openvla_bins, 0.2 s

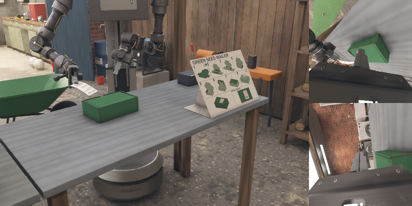R -387 -97 1468, 36 40 -84, -11 91 39, 0. L -216 -170 1656, -35 92 -15, 94 34 -10, 0. Base. Camera 574, -2 -94 -34

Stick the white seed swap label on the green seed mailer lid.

130 128 129 128 130 129 1 141 142 94 104 141 122 0 128 128 128
